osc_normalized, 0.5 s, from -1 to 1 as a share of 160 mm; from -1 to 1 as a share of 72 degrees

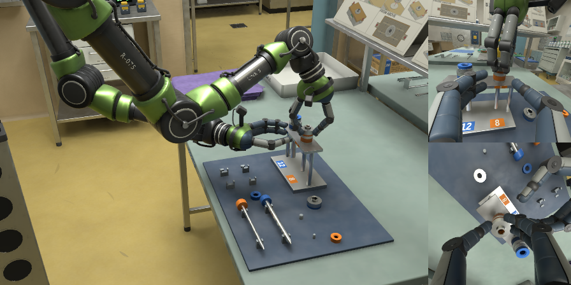R 639 -260 181, -5 6 -100, -66 74 7, 22, tips 0 -20 145, 12 15 147, -12 23 146. L 587 -224 165, 89 -45 0, -45 -89 0, 41, tips 0 29 145, 12 -28 147, -12 -29 146. Base. Camera -81 -1025 735, 43 75 -50, 86 -51 -2

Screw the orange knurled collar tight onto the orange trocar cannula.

[0.000, 0.000, 0.000, 0.000, 0.000, 0.000, 0.62, 0.000, -0.092, 0.024, 0.000, 0.025, 0.003, 0.000, 0.126, 0.044, -0.073, 0.243, 0.016, 0.000, 0.001, -0.050, 0.29, 0.000, 0.014, 0.006, 0.000, -0.013, -0.002, 0.000, -0.008, 0.006, 0.000, 0.000, 0.000]
